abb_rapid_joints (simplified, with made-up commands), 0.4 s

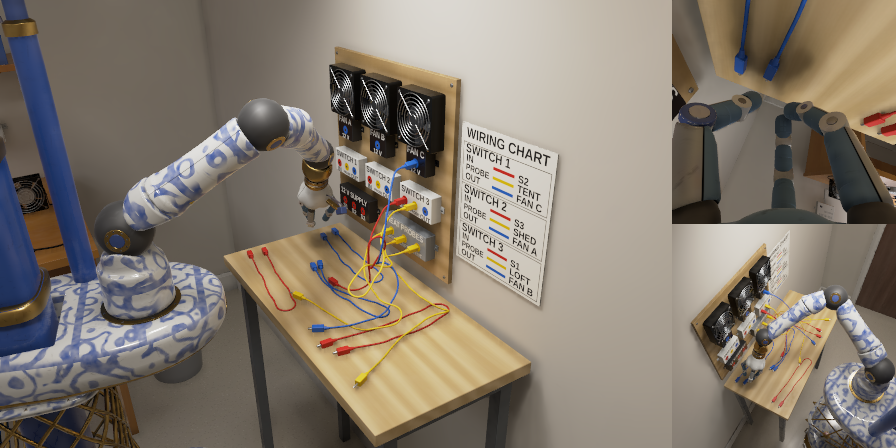R joints 15 53 56 100 -32 35 -135, 502 307 71, 1 45 -89, -100 -4 -3, 18, tips 0 -34 147, 7 4 147, -8 4 147. Torso joints 507. Base. Camera 179 -1123 771, 23 87 -44, 96 -28 -4
MoveAbsJ [15.1,53.5,56.4,99.9,-31.7,34.7,-135.2], v10, fine, tool0;
g_MoveTo 17.9;
Set_thumb [0.0,-33.8,146.6];
Set_index [7.2,4.3,146.9];
Set_middle [-7.8,3.7,146.8];
Set_torso [507.5];
Set_base [0.0,0.0,0.0];

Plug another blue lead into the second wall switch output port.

MoveAbsJ [12.7,59.2,55.2,94.7,-34.0,36.3,-139.7], v100, fine, tool0;
g_MoveTo 17.4;
Set_index [7.1,4.4,146.6];
Set_middle [-7.5,3.6,147.0];
